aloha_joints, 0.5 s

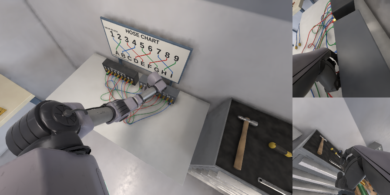R joints -25 15 140 0 -50 0, 406 -310 296, 48 -15 -87, 87 20 45, 12, tips 16 27 109, 23 66 110, 5 44 74, -11 40 66, -27 37 59. L joints 22 16 58 7 -91 134, 473 452 41, 31 -27 -91, 73 -55 41, 0, tips 9 -37 108, 21 -54 110, 5 -45 63, -12 -43 56, -28 -40 51. Torso joints 602. Base. Head 59 62. Camera 193 55 896, 24 40 -88, 86 -51 0
[0.385, 0.284, 1.013, 0.122, -1.594, 2.341, 0.00, 0.009, -0.037, 0.108, 0.021, -0.054, 0.110, 0.005, -0.045, 0.063, -0.012, -0.043, 0.056, -0.028, -0.040, 0.051, -0.435, 0.266, 2.444, 0.000, -0.874, 0.008, 0.13, 0.016, 0.027, 0.109, 0.023, 0.066, 0.110, 0.005, 0.044, 0.074, -0.011, 0.040, 0.066, -0.027, 0.037, 0.059, 0.602, 0.000, 0.000, 0.000, 1.033, 1.083]

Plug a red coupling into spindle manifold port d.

[0.386, 0.282, 1.008, 0.121, -1.590, 2.340, 0.09, 0.014, -0.029, 0.108, 0.023, -0.063, 0.109, 0.005, -0.044, 0.068, -0.012, -0.041, 0.061, -0.028, -0.039, 0.055, -0.435, 0.265, 2.444, 0.000, -0.875, 0.007, 0.13, 0.016, 0.027, 0.109, 0.023, 0.066, 0.110, 0.005, 0.044, 0.074, -0.011, 0.040, 0.066, -0.027, 0.038, 0.059, 0.601, 0.000, 0.000, 0.000, 1.030, 1.083]
